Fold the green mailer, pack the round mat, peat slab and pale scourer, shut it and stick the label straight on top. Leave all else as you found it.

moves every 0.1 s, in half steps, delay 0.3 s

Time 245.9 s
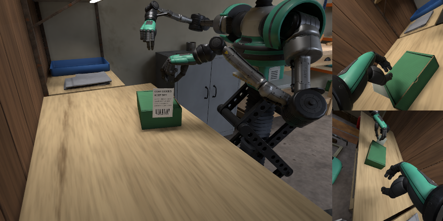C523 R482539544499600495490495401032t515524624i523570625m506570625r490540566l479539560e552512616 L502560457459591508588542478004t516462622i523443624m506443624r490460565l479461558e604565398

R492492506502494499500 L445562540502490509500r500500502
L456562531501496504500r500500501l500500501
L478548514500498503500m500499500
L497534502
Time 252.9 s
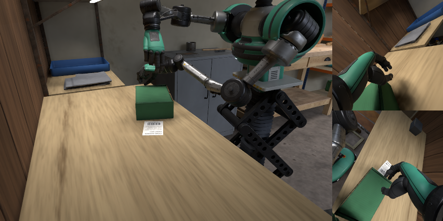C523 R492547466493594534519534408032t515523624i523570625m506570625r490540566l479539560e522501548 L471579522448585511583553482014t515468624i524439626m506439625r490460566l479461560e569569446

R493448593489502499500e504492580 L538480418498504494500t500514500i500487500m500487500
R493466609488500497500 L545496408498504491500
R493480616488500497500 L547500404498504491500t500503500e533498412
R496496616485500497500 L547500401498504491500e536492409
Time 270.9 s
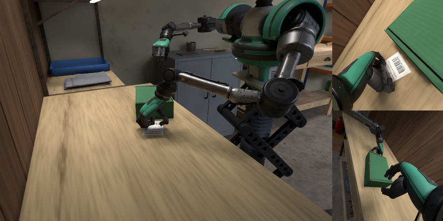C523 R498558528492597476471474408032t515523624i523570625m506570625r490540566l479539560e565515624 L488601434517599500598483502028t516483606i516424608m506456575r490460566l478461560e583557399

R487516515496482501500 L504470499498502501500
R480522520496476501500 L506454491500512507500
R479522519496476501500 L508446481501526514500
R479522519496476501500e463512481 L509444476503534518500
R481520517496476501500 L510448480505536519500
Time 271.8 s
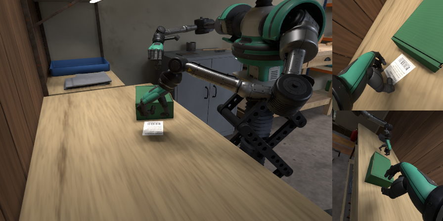C523 R492563533498595470493470405032t515523624i523570625m506570625r490540566l479539560e559517621 L489587430506600499598494481028t516483606i516424608m506456575r490460566l478461560e589552392

R478536501493484500500 L500496523513532517500
R480542493492488499500 L500496523513532517500e496504505
R479552486489494499500 L500498523513534517500
R480558480489498499500 L499496521513534517500
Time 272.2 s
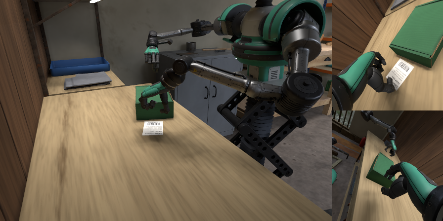C523 R488569536503594466507465406032t515523624i523570625m506570625r490540566l479539560e554521617 L489583433494600506591508459028t516483606i516424608m506456575r490460566l478461560e593551390

R481562475489500499500 L498496524513532517500
R485560471490500500500 L498494524513532517500
R490562467493500500500 L500496523513534517500
R494558469496500501500 L500496523513534517500
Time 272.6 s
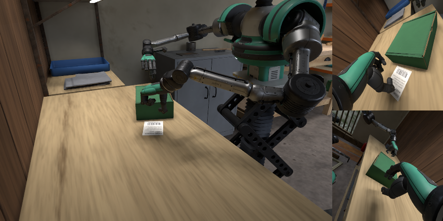C523 R483578533506591459512459410032t515523624i523570625m506570625r490540566l479539560e547527611 L487582437485597517577522441028t516483606i516424608m506456575r490460566l478461560e594552390

R499538478 L501500522512534516500
R501514492498502501500 L502502519513534513500
L503504518513536510500
L506506518515536506500
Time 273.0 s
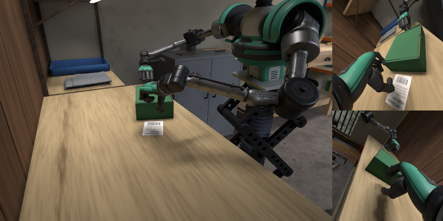C523 R480590527507589454512453412032t515523624i523570625m506570625r490540566l479539560e543535604 L486581443479593530559536428028t516483606i516424608m506456575r490460566l478461560e592556394

L508508517515536506500
L508510517515536506500
L508510517514538505500
L508510517514536505500
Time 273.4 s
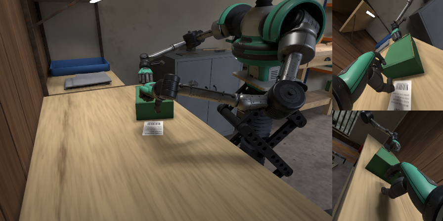C523 R480592526506588453512453413032t515523624i523570625m506570625r490540566l479539560e543536603 L487581447481588543537547420028t516483606i516424608m506456575r490460566l478461560e586558399

L506506511508522504500
hold
hold
hold
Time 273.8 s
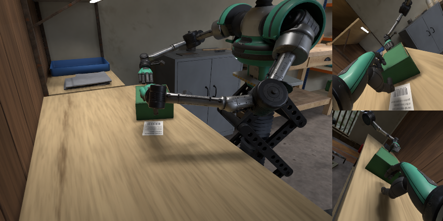C523 R480592526506588453512453413032t515523624i523570625m506570625r490540566l479539560e543536603 L488583451490582556514557419028t516483606i516424608m506456575r490460566l478461560e577558406

hold
hold
R501500502
hold
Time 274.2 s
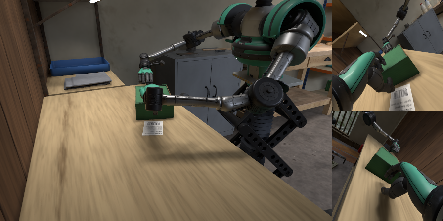C523 R480592526506588453512453413032t515523624i523570625m506570625r490540566l479539560e543536603 L488583451492582557511558419028t516483606i516424608m506456575r490460566l478461560e576558407

hold
R503500500
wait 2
R483502491 L487500500
R465502481 L469502499
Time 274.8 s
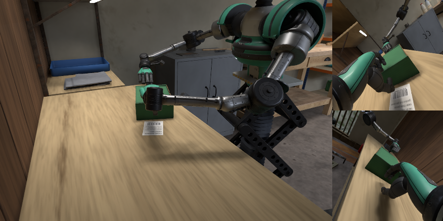C523 R479592526506588453512453413032t515523624i523570625m506570625r490540566l479539560e543536603 L488584451492582557511558419028t516483606i516424608m506456575r490460566l478461560e576558407

R471502475 L459502499
R490502477 L462502499
R504500482 L480500500
R507498487
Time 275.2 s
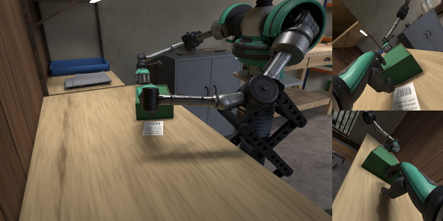C523 R475592524506588453512453413032t515523624i523570625m506570625r490540566l479539560e540537599 L484584451492582557511558419028t516483606i516424608m506456575r490460566l478461560e572557409

R507498487
R507498487
R504498489
R504500492m500502501
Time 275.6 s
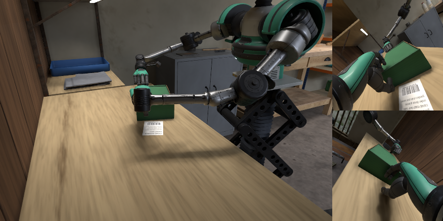C523 R474593521506588453512453413032t515523624i523570625m506569625r490540566l479539560e539538597 L479584451492582557511558419028t516483606i516424608m506456575r490460566l478461560e566553412

hold
hold
hold
R505500496
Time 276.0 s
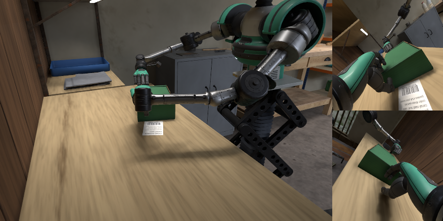C523 R474592519506588453512453413032t515523624i523570625m506569625r490540566l479539560e538538596 L480584451492582557511557419028t516483606i516424608m506456575r490460566l478461560e567553412

Rm500503500
R504500495
hold
Rm500505501
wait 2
Rm500506502 L503500508
L502502516
Rm501507502 L503502520
L502502516
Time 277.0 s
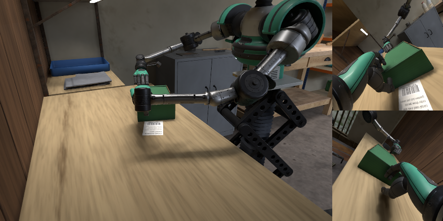C523 R474592519506588453512453413031t515523624i523570625m506568624r490540566l479539560e538538596 L479584451492582557511557419028t516483606i516424608m506456575r490460566l478461560e566553412

R505500494 L503500510
Rm500507501 L504500505
R507500492 L505500504
L505500504
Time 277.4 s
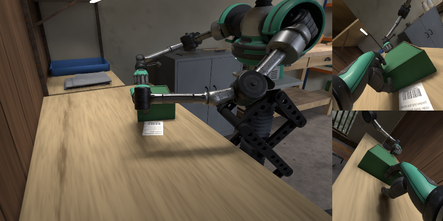C523 R474592519506588453512453413032t515523624i523570625m506569625r490540566l479539560e538538596 L479584454492582557511557419028t516483606i516424608m506456575r490460566l478461560e566554413

Rm500509502
Lt500499500
Lt501499500
Rm500510502
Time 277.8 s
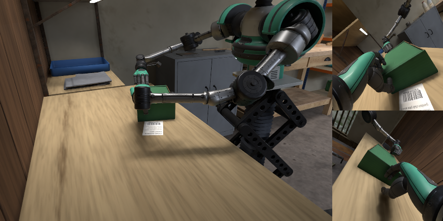C523 R474592519506588453512453413031t515523624i523570625m506568625r490540566l479539560e538538596 L479584455492582557511557419029t516483607i516424608m506456575r490460566l478461560e566554413

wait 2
Rm500511502 L505498504
hold
L504494505t500499499
L504492505
Rm500512502 L504490505t500498499
L505490504
L505490504
L505492504
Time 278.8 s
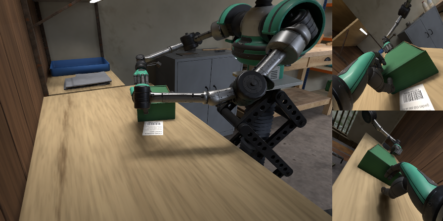C523 R474592519506588453511453413031t515523624i523570625m506569625r490540566l479539560e539538596 L479584455492582557511557419029t517484607i516424608m506456575r490460566l478461560e566554413

Rm500512502
Rm500513502 Lt499497498
L504496505
Rm501513502
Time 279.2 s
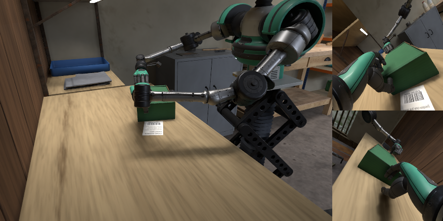C523 R474592519506588453511453413032t515523624i523570625m506569625r490540566l479539560e539538596 L479583455492582557511557419029t517484607i516424608m506456575r490460566l478461560e566554413

hold
R506500491m501513502 L505498506
R506500491 L506500511
R504500489 L505500514
R506500488 L504498515
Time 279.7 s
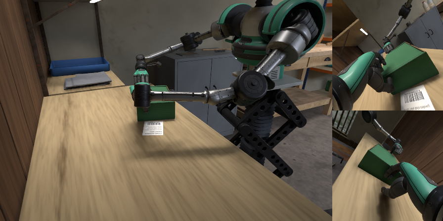C523 R474592519506588453511453413032t515523624i523570625m506570625r490540566l479539560e539538596 L479582455492582557511557419028t516482606i516424608m506456575r490460566l478461560e566554413

Rm500513502
Rm500514502 L503496513
Rm500515502 L504494515
L504492515
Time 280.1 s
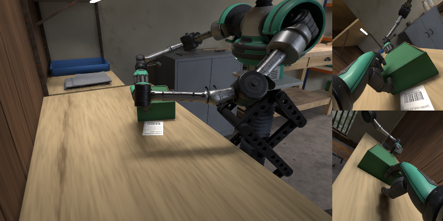C523 R474592518506588453511453413031t515523624i523570625m507568625r490540566l479539560e538538596 L479582455492582556511557418028t516483606i516424608m506456575r490460566l478461560e566554413

Rm500516502 L503492513
L503494513
Rm500517502
hold
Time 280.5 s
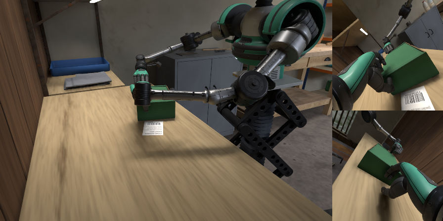C523 R474592518506588453511452413031t515523624i523570625m506568625r490540566l479539560e538538596 L479582455492582556512557418028t516483606i516424608m506456575r490460566l478461560e566554413

Rm500518503
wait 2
R507500492 L503498518t499497499
R506500501m501518502 L503498520
R500500510 L497504530
R495500519m501518502 L494508538
R490498530 L488510550
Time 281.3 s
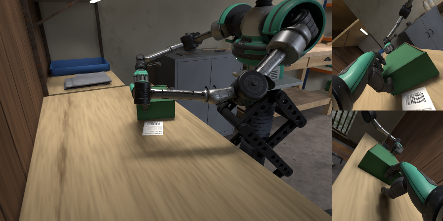C523 R474592519506588453511452413032t515523624i523570625m506569625r490540566l479539560e539538596 L478581456492582556512557418028t516483606i516424608m506456575r490460566l478461560e566554413

R488500537 L485510557t500497499
R486500538 L484508558
R490500533m500516502 L487504553
R493498520 L493502543e473484528
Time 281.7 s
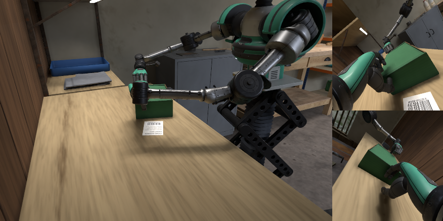C523 R472592525506588453511453413033t515523624i523570625m507571625r490540566l479539560e539538596 L476583461492582556511557419028t516483606i516424608m506456575r490460566l478461560e564554416

R499498511m500515502 L497500530e477484520
R502496506 L501500512
R503492510m500514502 L506498498503500500500
R503476520 L513492480
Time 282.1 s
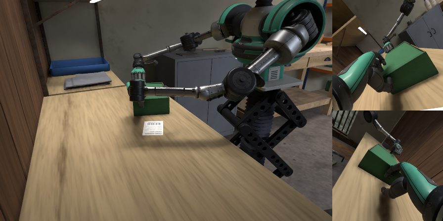C523 R469593532506588453511453413033t515523624i523570625m506571626r490540566l479539560e538538596 L473583468492582556511557418027t516482606i516424608m506456575r490460566l478461560e561553420

R503462530m500507500 L514484469t500499500
R504468525m500496499 L512486473t500501501
Rm500488498 Lt500502501
R506500501m500488498
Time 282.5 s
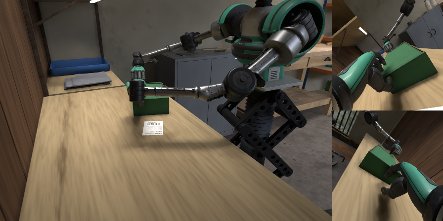C523 R468590536506588453512453413039t515523624i523570625m506584628r490540566l479539560e538537596 L473583467492582557511557419025t516480606i516424608m506456575r490460566l478461560e561552420

Rm500492499
Lt500501500
R508476494503500500500m500498500 L515492481
R514436479508498501500 L533480447
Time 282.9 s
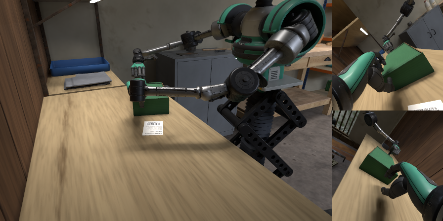C523 R468587538506588453512453413034t515523624i523570625m506573626r490540566l479539560e539536598 L474581464492582557511558419027t516482607i516424608m506456575r490460566l478461560e562552418

R520406464512496503500 L546474422500496500500
R524402452514496502500 L552478420500490500500
R525422438514498502500 L552490430502482499500
R525448421511500501500 L550502444503474500500e575522450
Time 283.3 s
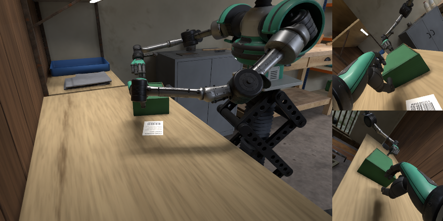C523 R469580536506590457513456411032t515523624i523570625m506570625r490540566l479539560e539533600 L477579458492582557511558419028t516483607i516424608m506456575r490460566l478461560e564553415

R527472404511502501500 L549510452503466500500
R529484393510502500500e467488460 L550514457503464500500
R529488387508504501500 L550514457504462502500
R528492388510504503500 L550514457504462502500
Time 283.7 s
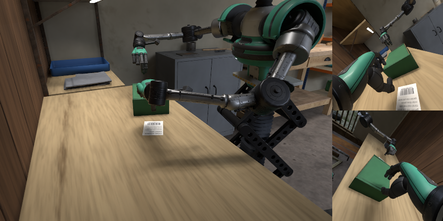C523 R474566523506594465515465407032t515523624i523570625m506570625r490540566l479539560e539527602 L486577445483581556523558422028t516483607i516424608m506456575r490460566l478461560e578557403

R528498388510504503500 L551514458504462502500
R528502388508504501500 L548514461504462502500
R528508388507504502500e464494430 L547518466504464502500
R527514391507506502500e466492426 L546522475504464502500
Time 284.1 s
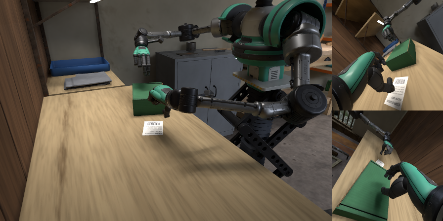C523 R479564501504596472513472405032t515523624i523570625m506570625r490540566l479539560e533525596 L495580436468580551542560432028t516483607i516424608m506456575r490460566l478461560e600561395

R526520392507508502500e468494419 L543526484504464505500
R526524392507508500500e472500411 L541528494505462506500
R526524389507508502500e474498404 L540530500505462506500
R526524389507508502500e481498399 L540530500505462506500
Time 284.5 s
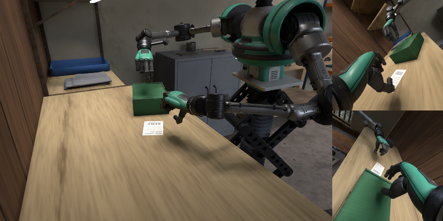C523 R484566479503597478510478403032t515523624i523570625m506570625r490540566l479539560e527523583 L503583429455578543557562446028t516483607i516424608m506456575r490460566l478461560e620560393

R526524389507506502500e487498394 L532522498504472505500
R526524392508506501500 L517512499
R520520414506506501500 L506504501500496500500
R510508454
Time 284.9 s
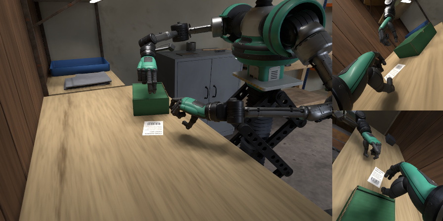C523 R488571457501598483505483402032t515523624i523570625m506570625r490540566l479539560e522522567 L510589428442575532566566464028t516483607i516424608m506456575r490460566l478461560e636561398

hold
R504500505 L504500502
hold
hold
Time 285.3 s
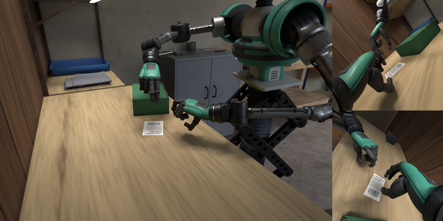C523 R491574443501599486502486401032t515523624i523570625m506570625r490540566l479539560e521521551 L511589427440575530567567467028t516483607i516424608m506456575r490460566l478461560e640561399

Rt500496501i500505502m500496498
Rt500487502i498513502m499483486
Rt500475501i496525501m499477470
Rt500472498i493528497m500480457
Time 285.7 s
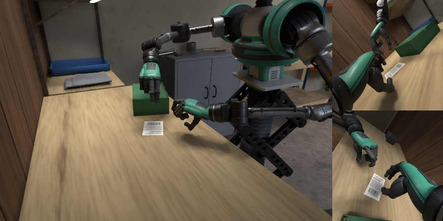C523 R491574443501599486502486401032t515523624i523571625m506570625r490540566l479539560e521521551 L511589428440575530567567467028t516483607i516424608m506456575r490460566l478461560e640561399

Rt500479497i495518497
Rt500488497i496510497m501497484
Rm500499494
Rm500500496
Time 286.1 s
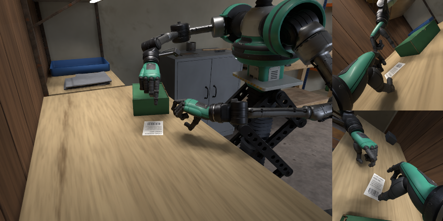C523 R491574444501599486502486401061t515496625i518599626m505544586r490540566l479539560e521521551 L511589428441575530567566466028t516483607i516424608m506456575r490460566l478461560e640561399

hold
hold
hold
R503512500t500508502i500498501
R504522499t500513502i500493502
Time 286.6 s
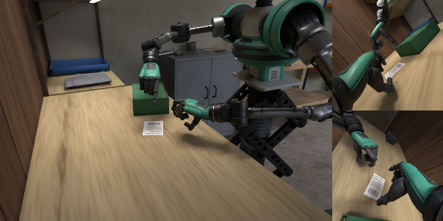C523 R491574444501599486502486401071t515488623i515605624m506543575r490540566l479539560e521521551 L511589428441575530567566466028t516483607i516424608m506456575r490460566l478461560e640561399

R504530499t500515500i499489501
R503530498t500512495i500488500
R502530499501500502500t500510489i500489495
R503528500t501511484i500489487
R504528499t501506490i501488483
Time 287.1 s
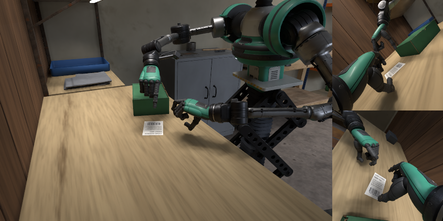C523 R491577443501599486502486401059t515498625i515600625m506543575r490540566l479539560e522523550 L511589428441575530567566466028t516483607i516424608m506456575r490460566l478461560e640561399

R504530499t500505493i501492488
R502528499t500503497e505514484
R503530500t499501499i499501501m500500499
R503534500t500505499i500497499m500500497r500500498l500500498
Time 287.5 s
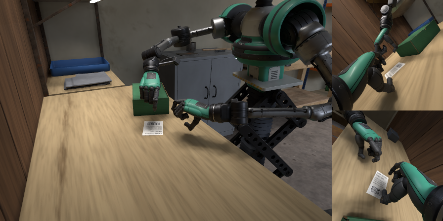C523 R491584443500599486502486401033t516514610i515580613m506543575r490540566l479539560e522527549 L511589428441575530567566466028t516483607i516424608m506456575r490460566l478461560e640561399

R505540504t500501499i500498499m500501500r501500500l501500500
R505538506t501503499i501496498m501500500r500500499l500500499
R503532508t500498500i500501500m500500501r500500501l500500501
R502518506
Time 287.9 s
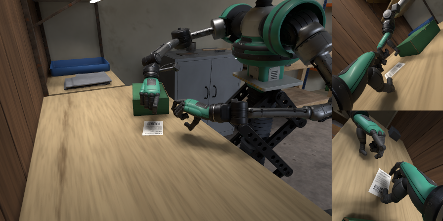C523 R491590442500599486502486401028t516517607i516577609m506543573r490540566l479539559e523529548 L511589428441575530567566467028t516483607i516424608m506456575r490460566l478461560e640561399

hold
hold
hold
hold
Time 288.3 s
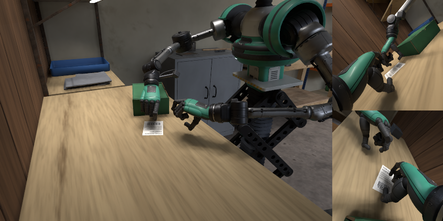C523 R490596443500599486502486401026t516518607i516575607m506543574r490540566l478539559e524533548 L511589428441575530567566466028t516483607i516424608m506456575r490460566l478461560e640561399

hold
R501498502
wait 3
R500508510
R495516516
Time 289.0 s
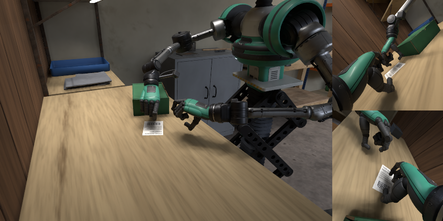C523 R490596443500599486502486401028t516517607i516576608m506543574r490540566l478539560e524533548 L511589428441575530567566467028t516483607i516424608m506456575r490460566l478461560e640561399

R495522519
R500520513
R503518508
R504514502
R504508499
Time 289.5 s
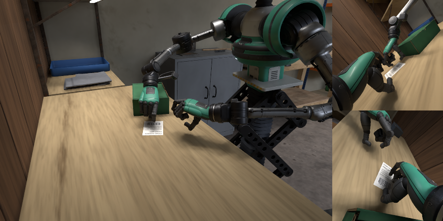C523 R489599446500599486502486401028t516517607i516576608m506543574r490540566l478539560e524534549 L511589428441575530567566467028t516483607i516424608m506456575r490460566l478461560e640561399

hold
hold
R504504499508498501500t500501500
R505504496516498501500
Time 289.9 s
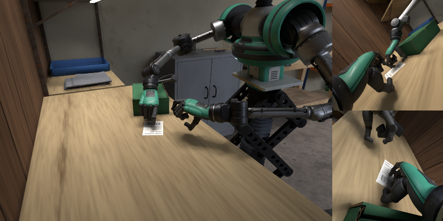C523 R489602446500599486502486401028t516517607i516576608m506543574r490540566l478539560e525536549 L511589428440575530567567467028t516483607i516424608m506456575r490460566l478461560e640561399

R505504494516500501500
R504502492511502501500
R504500495
R504500495503500500500
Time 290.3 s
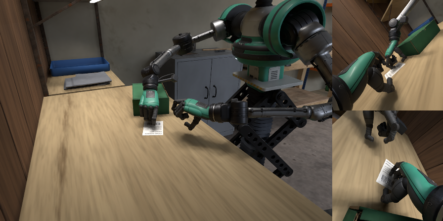C523 R489602446500600493503493400027t516518607i516576608m506543574r490540566l478539560e525535546 L511589428441575530567566466028t516483607i516424608m506456575r490460566l478461560e640561399

R503500498
hold
Rt500500499
hold
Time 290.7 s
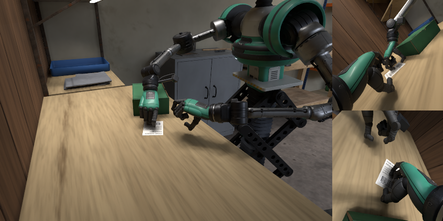C523 R489603445500600497502497400027t516518607i516576608m506543574r490540566l478539560e525533542 L511589428441575530567566466028t516483607i516424608m506456575r490460566l478461560e640561399

hold
R506500498
R505500496
R506500495
R506500495
hold
R505500496
